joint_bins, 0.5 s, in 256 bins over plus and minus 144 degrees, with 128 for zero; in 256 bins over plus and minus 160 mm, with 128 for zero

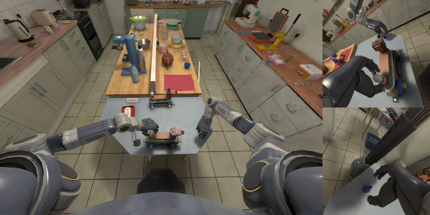R joints 42 54 -90 45 83 -97 -149, 409 -296 63, 0 0 -100, -91 42 0, 57, tips 15 11 124, 24 83 126, 6 83 126, -10 41 66, -21 39 60. L joints 59 57 -117 108 53 -42 -4, 365 63 158, 0 -1 -100, -44 90 0, 33, tips 15 -23 124, 24 -71 125, 7 -71 125, -10 -40 66, -21 -39 59. Torso joints 763. Base. Head 0 54. Camera 107 0 794, 58 0 -82, 0 -100 0

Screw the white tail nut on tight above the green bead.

128 128 128 128 128 128 128 151 128 128 128 128 128 128 128 128 128 128 128 128 128 128 128 139 101 121 133 79 101 172 88 128 128 128 128 128 128 128 128 128 128 128 128 128 128 128 129 128 128 128 128 128
